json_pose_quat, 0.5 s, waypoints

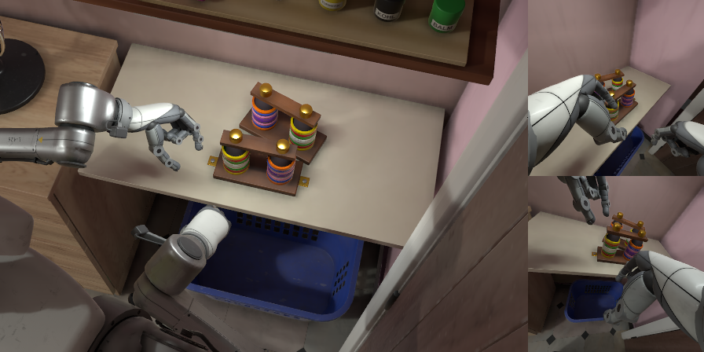R 385 -81 103, 6 25 -97, 98 -21 0, 44, tips 12 9 134, 16 92 135, 7 47 80, -11 43 71. L 490 -6 202, -15 -56 -82, -97 26 0, 27, tips 14 -20 134, 16 -81 135, 7 -47 80, -11 -43 71. Base. Camera 13 -385 1287, 41 18 -89, 44 -90 2
{"right": {"position": [0.385, -0.081, 0.103], "rotation": [0.082, -0.772, -0.622, -0.102], "gripper": 0.044, "thumb": [0.012, 0.009, 0.134], "index": [0.016, 0.092, 0.135], "middle": [0.007, 0.047, 0.080], "ring": [-0.011, 0.043, 0.071]}, "left": {"position": [0.490, -0.006, 0.202], "rotation": [0.240, 0.579, -0.757, 0.183], "gripper": 0.027, "thumb": [0.014, -0.020, 0.134], "index": [0.016, -0.081, 0.135], "middle": [0.007, -0.047, 0.080], "ring": [-0.011, -0.043, 0.071]}, "base": [0.000, 0.000, 0.000]}

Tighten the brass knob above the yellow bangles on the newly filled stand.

{"right": {"rotation": [0.082, -0.772, -0.622, -0.103], "thumb": [0.012, 0.010, 0.134]}, "left": {"position": [0.490, -0.008, 0.201], "thumb": [0.014, -0.021, 0.134], "middle": [0.007, -0.048, 0.079]}}
